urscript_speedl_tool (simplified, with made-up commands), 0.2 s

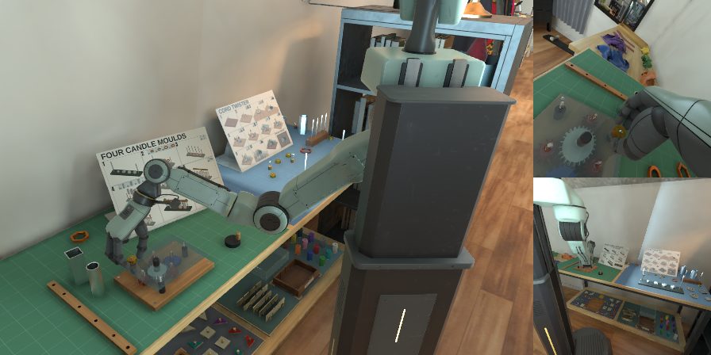R -365 746 880, 0 100 0, -72 0 -70, 27, tips 20 33 148, 31 79 150, 8 79 150, -13 48 79. Base. Camera 821, 1 47 88, 100 -3 0

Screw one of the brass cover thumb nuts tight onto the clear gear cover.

speedl(in_tool([0.003, -0.003, 0.000, 0.00, -0.02, 0.03]), a=5)
rq_move(200)
set_thumb([0.002, 0.005, -0.004])
set_index([0.000, -0.011, 0.000])
set_middle([0.000, -0.013, 0.001])
set_ring([0.000, 0.000, 0.000])
set_base([0.000, 0.000, 0.00])
